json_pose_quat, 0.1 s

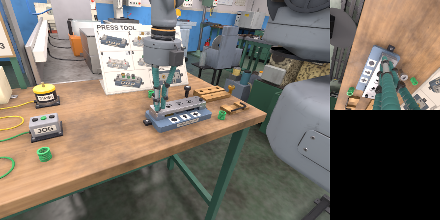R 477 163 70, 0 0 -100, 36 93 0, 10. Camera 49 396 335, 74 -45 -50, -48 -87 7
{"arm": {"position": [0.477, 0.163, 0.070], "rotation": [0.001, 0.185, 0.983, 0.002], "gripper": 0.010}}

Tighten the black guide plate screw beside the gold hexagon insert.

{"arm": {"rotation": [0.002, 0.429, 0.903, 0.001], "gripper": 0.000}}
